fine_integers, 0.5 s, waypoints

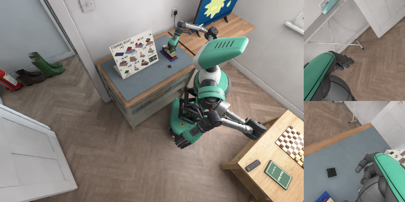R 365 -318 157, 1 -1 -100, 40 92 0, 42, tips 15 7 121, 15 84 118, 6 44 74, -10 40 66, -22 39 59. L 244 500 265, 0 1 -100, -77 -64 0, 96, tips 15 12 123, 21 -106 124, 4 -106 125, -13 -107 122, -28 -104 102. Base. Camera 436 716 1054, 4 -46 -88, -99 -16 4
36517,-31847,15744,6434,30655,-66,4198,1519,681,12069,1543,8380,11771,631,4377,7444,-961,4037,6578,-2156,3893,5907,24444,49983,26548,-28361,13358,46,9600,1511,1201,12308,2107,-10572,12421,399,-10626,12528,-1252,-10685,12157,-2814,-10442,10219,0,0,0

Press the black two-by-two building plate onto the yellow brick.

36313,-24939,7687,-4336,31103,-53,1741,1740,2336,10655,1746,6800,10791,633,4378,7435,-964,4046,6588,-2124,3895,5837,24482,49990,26528,-28366,13361,44,9600,1512,1201,12308,2107,-10572,12421,399,-10626,12528,-1252,-10685,12157,-2814,-10442,10219,-6,0,-4
